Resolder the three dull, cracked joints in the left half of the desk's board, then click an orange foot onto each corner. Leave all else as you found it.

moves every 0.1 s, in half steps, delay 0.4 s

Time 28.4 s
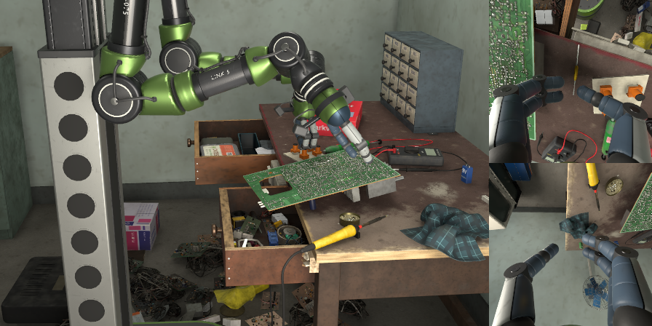C520 R557602548556582513478499598036t500473646i512526647m488526647e438577565 L542643674504599485475516596017t500517629i512483631m488483630e458578673

L502556501500496500500
L502556501
L499550502
L499540502
L497530501
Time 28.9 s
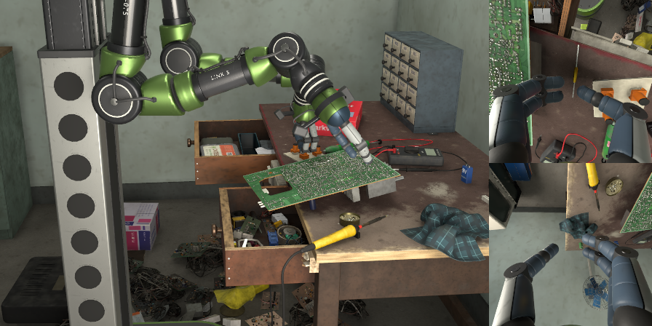C520 R557602548556582513478499598036t500473646i512526647m488526647e438577565 L542647674504599485474516595017t500517629i512483631m488483631e459578673

L498518499
hold
hold
hold
hold
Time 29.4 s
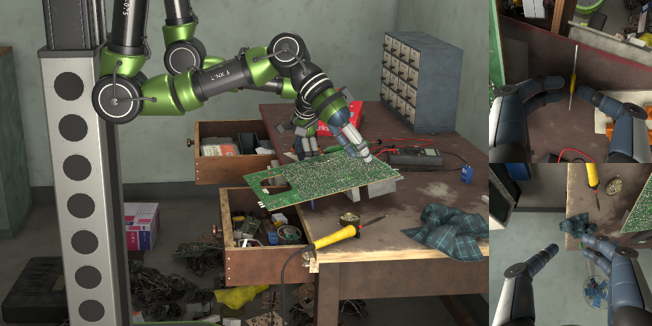C520 R557602548556582513478499598036t500473646i512526647m488526647e438577565 L542656674504599485473515595017t500518629i512483631m488483631e461578673

L498502499
L496506499
L496510499
L497514497
L497516497
Lt500502502
hold
